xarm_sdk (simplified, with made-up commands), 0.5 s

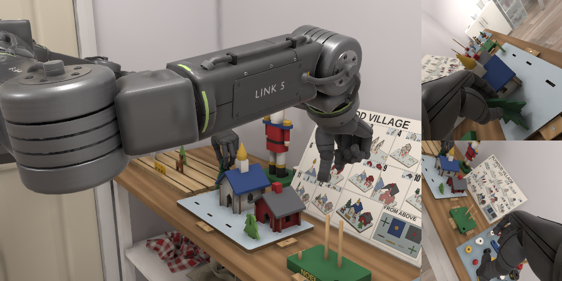R 501 -400 1047, 0 0 -100, 83 56 0, 24, tips 13 14 91, 14 65 91, 5 36 62, -9 34 55, -18 33 50. L 600 223 867, 8 -4 -100, -16 99 -5, 14, tips 13 -26 105, 19 -52 105, 4 -52 105, -8 -34 51, -18 -34 45. Base. Camera 114 -908 1280, 35 90 -27, 93 -38 -4
right.set_servo_cartesian([500.6, -400.3, 1047.0, -179.8, 0.0, 124.1])
right.set_gripper_position(257)
right.move_thumb(13.2, 13.5, 91.0)
right.move_index(13.5, 64.8, 91.1)
right.move_middle(5.4, 36.3, 61.9)
right.move_ring(-8.6, 33.5, 55.4)
right.move_little(-18.1, 32.7, 49.7)
left.set_servo_cartesian([600.1, 222.7, 867.0, -177.1, 4.0, -170.7])
left.set_gripper_position(148)
left.move_thumb(12.9, -25.5, 104.5)
left.move_index(18.8, -52.3, 105.3)
left.move_middle(4.4, -51.9, 105.3)
left.move_ring(-8.4, -34.5, 50.9)
left.move_little(-18.4, -33.9, 45.5)
base.move(0.0, 0.0, 0.0)

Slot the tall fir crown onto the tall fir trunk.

right.set_servo_cartesian([500.7, -400.2, 1046.9, -179.7, 0.0, 124.1])
right.set_gripper_position(259)
right.move_thumb(13.1, 13.5, 91.0)
right.move_index(13.6, 64.9, 91.1)
right.move_middle(5.4, 36.5, 61.7)
right.move_ring(-8.7, 33.5, 55.4)
right.move_little(-18.0, 32.7, 49.4)
left.set_servo_cartesian([600.1, 223.3, 886.0, -177.1, 4.1, -170.6])
left.set_gripper_position(134)
left.move_thumb(12.9, -26.8, 104.5)
left.move_index(19.2, -52.5, 105.1)
left.move_middle(5.4, -51.9, 105.3)
left.move_ring(-8.4, -32.5, 53.9)
left.move_little(-18.6, -33.9, 48.6)
